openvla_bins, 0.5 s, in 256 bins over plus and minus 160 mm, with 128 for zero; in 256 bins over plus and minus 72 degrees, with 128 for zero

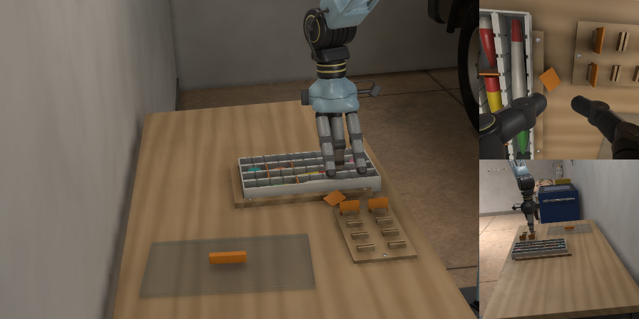R 202 -4 1571, 8 95 30, 6 29 -95, 30, tips 0 -27 176, 30 125 157, 0 25 178, -30 125 157. Camera 723, -7 -92 -38

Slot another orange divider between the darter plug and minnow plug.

128 133 131 129 99 114 82 128 119 128 128 128 128 128 137 128 128 128 128
